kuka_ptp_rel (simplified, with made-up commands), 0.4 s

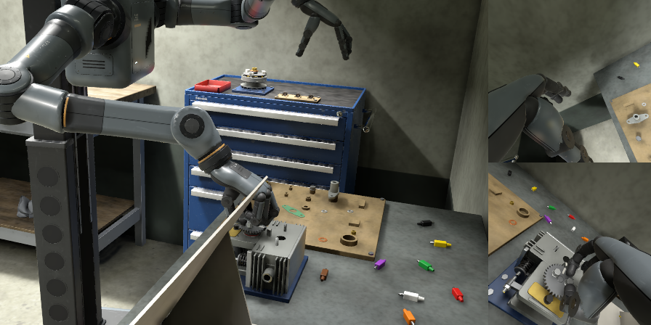R joints -24 64 8 113 46 -47 28, 471 -508 89, 5 1 -100, 98 -18 4, 4, tips 18 32 107, 25 60 109, 6 45 66, -13 41 60. L joints 80 39 -56 104 55 -95 73, 606 -12 363, 0 0 -100, -100 0 0, 96, tips 17 13 122, 29 -106 123, 6 -107 125, -18 -107 121. Torso joints 745. Base. Camera 524 -1417 522, -7 95 -32, 99 9 4

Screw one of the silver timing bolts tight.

R: PTP_REL {A1 7.19, A2 6.67, A3 0.26, A4 -12.62, A5 43.59, A6 -4.53, A7 -56.74}
R: GRIP(0.2)
R: SET_thumb({thumb_x 0.0, thumb_y 3.2, thumb_z 1.2})
R: SET_index({index_x -0.3, index_y -5.2, index_z 0.2})
R: SET_middle({middle_x 0.0, middle_y -0.9, middle_z 6.0})
R: SET_ring({ring_x 0.0, ring_y -0.4, ring_z 4.8})
L: PTP_REL {A1 -0.05, A2 -0.10, A3 -0.14, A4 -0.06, A5 -0.12, A6 0.08, A7 0.06}
SET_torso({t1 1.2})
